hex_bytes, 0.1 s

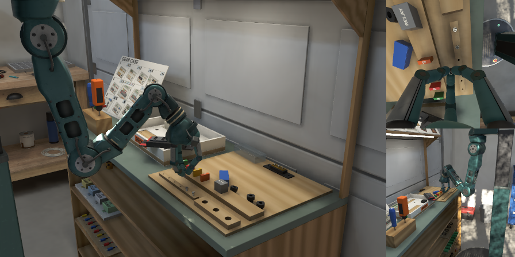R -29 489 1055, 4 100 -1, -99 4 11, 5, tips 0 -11 152, 10 6 152, -9 5 152. Base. Camera 1389, 0 32 95, 100 1 0

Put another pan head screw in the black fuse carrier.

6EF7EC786866801745FFF800800800800800800800800800800800800
